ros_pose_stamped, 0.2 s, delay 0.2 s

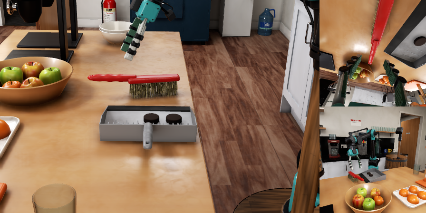R 634 450 148, -8 42 -90, -98 -19 0, 70. Camera -684 384 572, 91 -2 -42, -2 -100 2
pose: {position: {x: 0.6343, y: 0.4500, z: 0.1476}, orientation: {x: -0.751, y: 0.623, z: 0.170, w: 0.139}}
gripper: {position: 0.0700}

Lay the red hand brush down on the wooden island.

pose: {position: {x: 0.6367, y: 0.4359, z: 0.1949}, orientation: {x: -0.751, y: 0.623, z: 0.170, w: 0.140}}
gripper: {position: 0.0846}
